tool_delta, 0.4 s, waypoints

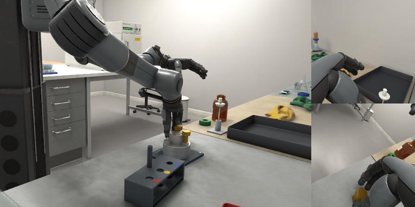R 60 300 909, 0 100 0, 27 0 96, 33, tips 17 22 123, 26 72 125, 6 72 124, -13 40 67. L 163 122 1129, 45 64 -62, -89 32 -32, 96, tips 17 13 122, 29 -106 123, 6 -107 125, -18 -107 121. Base. Camera 337, 1 21 98, 100 -4 0

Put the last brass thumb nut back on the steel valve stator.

R500499500500500500492t500504500i500496500m500495500r500500500 L500500500
